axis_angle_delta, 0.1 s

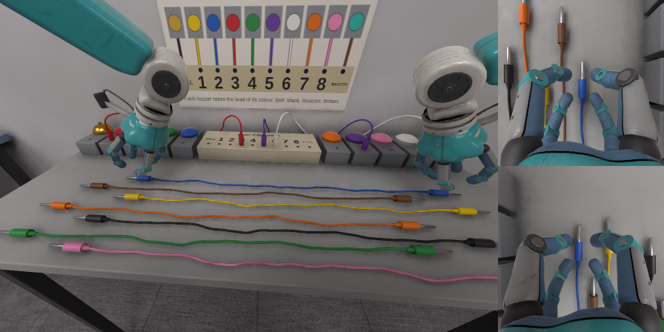R 446 -408 56, -5 -56 -83, -65 65 -40, 34, tips 0 -24 123, 24 0 123, 0 24 123, -24 0 123. L 497 255 54, 3 56 -83, 75 54 39, 34, tips 0 24 123, 24 0 123, 0 -24 123, -24 0 123. Base. Head 0 35. Camera 165 0 278, 82 0 -57, 0 -100 0

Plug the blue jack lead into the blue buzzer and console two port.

right position: 0.0 0.0 -0.5; rotation: 0.60 0.15 0.78 0.1; gripper: 3.4; thumb: 0.0 0.0 0.0; index: 0.1 0.0 0.0; middle: 0.0 0.0 0.0; ring: 0.0 0.0 0.0
left position: 0.0 0.0 -0.6; rotation: -0.60 -0.67 -0.44 0.1; thumb: 0.0 0.1 0.1; index: 0.0 0.0 0.0; middle: 0.0 0.0 0.1; ring: 0.0 0.0 0.0
